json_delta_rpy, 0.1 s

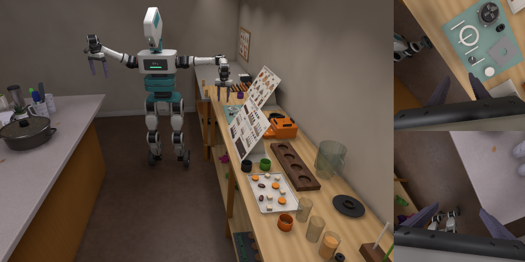R 430 -360 361, 0 0 -100, -42 -91 -1, 128. L 395 574 150, 0 -1 -100, 26 96 -1, 58. Base. Camera 2174 526 932, -85 -8 -51, -8 100 -2

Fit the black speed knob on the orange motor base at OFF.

{"left": {"position": {"x": -1.8, "y": 18.7, "z": -8.7}, "rotation": {"roll": 0.0, "pitch": 0.4, "yaw": 6.7}}}
